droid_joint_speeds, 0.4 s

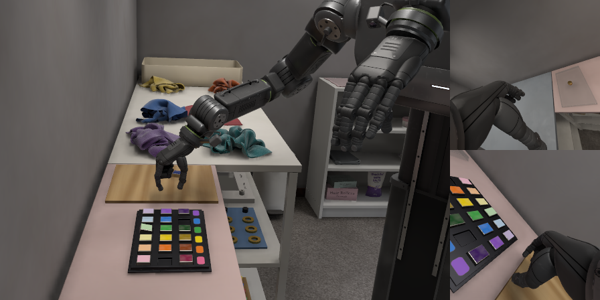R joints -39 45 19 114 26 -49 37, 341 -456 54, 1 1 -100, 92 -38 0, 22, tips 12 16 105, 12 62 105, 6 37 62, -8 33 56, -18 33 50. L joints 133 40 -126 129 73 -63 91, 464 122 360, 0 0 -100, -100 0 0, 81, tips 13 10 103, 18 -89 104, 3 -90 105, -11 -90 102, -24 -88 86. Torso joints 797. Base. Camera 967 425 519, -64 -70 -32, -75 66 5

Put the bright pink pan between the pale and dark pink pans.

[0.02, -0.23, 0.29, -0.11, -0.20, -0.27, 0.31, 0.73, 0.000, 0.000, 0.000, 0.000, 0.000, 0.000, 0.000, 0.000, 0.000, 0.000, 0.000, 0.000, 0.000, 0.000, 0.000, 0.00, 0.00, 0.00, 0.00, 0.00, 0.00, 0.00, 0.00, 0.000, 0.000, 0.000, 0.000, 0.000, 0.000, 0.000, 0.000, 0.000, 0.000, 0.000, 0.000, 0.000, 0.000, 0.000, 0.000, 0.000, 0.000, 0.000]
